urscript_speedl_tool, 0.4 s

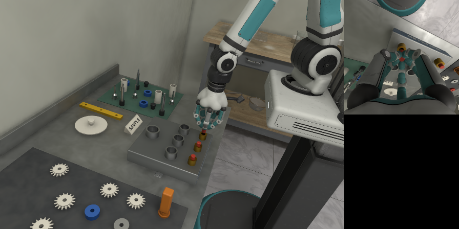R 201 522 764, 0 100 1, -77 0 -64, 10, tips 0 -12 147, 12 -4 146, 8 11 146, -7 11 147, -12 -4 146. Base. Camera 638, 8 54 84, 99 -15 0

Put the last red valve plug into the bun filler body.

speedl(in_tool([0.000, 0.001, 0.004, 0.00, 0.00, 0.00]), a=5)
rq_move(255)
set_thumb([0.000, 0.000, 0.000])
set_index([0.000, 0.000, 0.000])
set_middle([0.000, 0.000, 0.000])
set_ring([0.000, 0.000, 0.000])
set_little([0.000, 0.000, 0.000])
set_base([0.000, 0.000, 0.000])
